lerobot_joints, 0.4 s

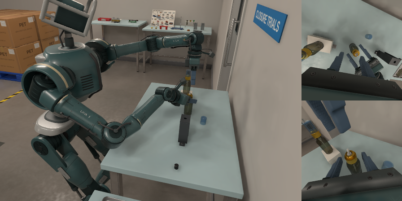R joints 60 6 -64 83 -140 41 18, 568 170 942, 53 74 -41, 81 -59 -1, 59. L joints 100 33 -82 68 -83 98 -139, 574 200 1030, 6 -12 -99, 7 -99 13, 49. Torso joints 334. Base. Camera 607 -837 1456, -21 86 -47, 97 25 2
{"right_j1.pos": 59.6, "right_j2.pos": 5.9, "right_j3.pos": -64.4, "right_j4.pos": 83.4, "right_j5.pos": -140.1, "right_j6.pos": 41.4, "right_j7.pos": 17.7, "right_grip.pos": 54, "left_j1.pos": 99.6, "left_j2.pos": 32.9, "left_j3.pos": -82.1, "left_j4.pos": 68.2, "left_j5.pos": -83.3, "left_j6.pos": 98.2, "left_j7.pos": -138.8, "left_grip.pos": 44, "t1.pos": 333.8, "forward.pos": 0.0, "left.pos": 0.0, "turn_left.pos": 0.0}

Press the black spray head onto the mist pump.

{"right_j1.pos": 72.5, "right_j2.pos": 6.2, "right_j3.pos": -61.4, "right_j4.pos": 85.4, "right_j5.pos": -126.6, "right_j6.pos": 62.9, "right_j7.pos": 18.7, "right_grip.pos": 46, "left_j1.pos": 94.7, "left_j2.pos": 44.3, "left_j3.pos": -74.6, "left_j4.pos": 67.2, "left_j5.pos": -76.7, "left_j6.pos": 90.9, "left_j7.pos": -150.1, "left_grip.pos": 44, "t1.pos": 333.7, "forward.pos": -0.2, "left.pos": -0.1, "turn_left.pos": 0.0}
